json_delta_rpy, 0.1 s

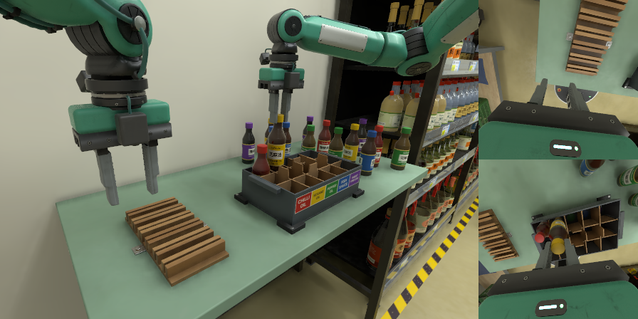R 504 -58 222, 0 0 -100, 0 -100 0, 26. L 367 341 182, 0 0 -100, 8 -100 0, 44. Base. Camera 7 407 353, 77 -53 -35, -56 -83 2

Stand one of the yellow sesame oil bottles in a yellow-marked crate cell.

{"right": {"position": {"x": 0.1, "y": -0.1, "z": -17.3}, "grip": 0.15}}
